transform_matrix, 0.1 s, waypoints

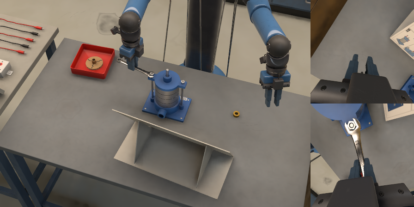R 475 -150 185, 0 -1 -100, 98 -22 1, 12. L 494 402 194, 31 14 -94, 41 -91 0, 22. Base. Camera 1529 327 1426, -57 -21 -79, -33 95 -1
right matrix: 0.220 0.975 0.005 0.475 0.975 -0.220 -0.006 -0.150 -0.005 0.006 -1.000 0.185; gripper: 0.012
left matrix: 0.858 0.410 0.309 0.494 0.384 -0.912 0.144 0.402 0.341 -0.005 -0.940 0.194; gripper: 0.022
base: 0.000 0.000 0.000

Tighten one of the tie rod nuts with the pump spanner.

right matrix: 0.627 0.779 -0.001 0.439 0.779 -0.627 0.001 -0.133 0.000 -0.001 -1.000 0.185; gripper: 0.000
left matrix: 0.858 0.410 0.309 0.495 0.384 -0.912 0.143 0.402 0.340 -0.004 -0.940 0.193
